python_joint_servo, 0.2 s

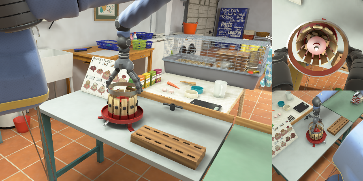R joints 105 13 -117 113 -63 4 -115, 630 55 1004, 1 0 -100, 54 -84 0, 152, tips 0 -100 171, 15 101 171, -15 100 171. Torso joints 823. Base. Camera -21 -906 1415, 58 74 -34, 80 -60 4
arm.servo_j([1.829, 0.227, -2.039, 1.968, -1.102, 0.066, -2.016])
arm.gripper.move(0.152)
arm.move_thumb(0.000, -0.100, 0.171)
arm.move_index(0.015, 0.101, 0.171)
arm.move_middle(-0.015, 0.100, 0.171)
torso.move(0.823)
base.move(0.000, 0.000, 0.000)

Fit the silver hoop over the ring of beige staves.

arm.servo_j([1.824, 0.226, -2.038, 1.967, -1.099, 0.067, -2.015])
arm.move_thumb(0.000, -0.066, 0.182)
arm.move_index(0.015, 0.073, 0.181)
arm.move_middle(-0.015, 0.071, 0.181)
